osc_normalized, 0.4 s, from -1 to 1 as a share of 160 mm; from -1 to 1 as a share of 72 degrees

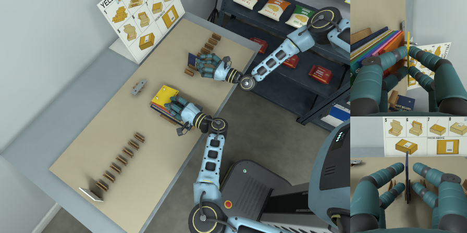R 619 -239 921, 100 -1 -9, -2 -100 -1, 12, tips 19 -14 131, 19 14 131, -19 14 131, -19 -14 131. L 616 11 935, 96 -11 -26, 26 -1 97, 0, tips 19 5 130, 19 -7 130, -19 -7 130, -19 6 130. Base. Camera 386 323 1674, 23 -34 -91, -84 -54 -1

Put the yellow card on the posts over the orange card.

[0.000, 0.000, 0.000, 0.000, 0.000, 0.000, 0.79, 0.000, 0.000, 0.000, 0.000, 0.000, 0.000, 0.000, 0.000, 0.000, 0.000, 0.000, 0.000, 0.003, -0.001, 0.002, 0.000, 0.000, 0.000, 0.94, 0.000, 0.160, 0.077, 0.000, -0.238, 0.157, 0.000, -0.233, 0.155, 0.000, 0.230, 0.153, 0.000, 0.000, 0.000]
